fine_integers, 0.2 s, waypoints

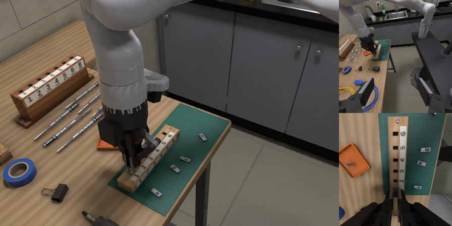R 590 23 65, 2 6 -100, -100 7 -2, 7. L 403 322 254, 4 -79 -61, -99 5 -13, 85. Camera 323 322 532, 37 -64 -67, -88 -47 -5
59015,2319,6510,-21012,22624,414,720,40347,32181,25435,16019,-17956,9274,8540

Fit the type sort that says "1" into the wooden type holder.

59014,2335,6297,-21008,22621,417,490,40341,32194,25433,16020,-17957,9274,8540
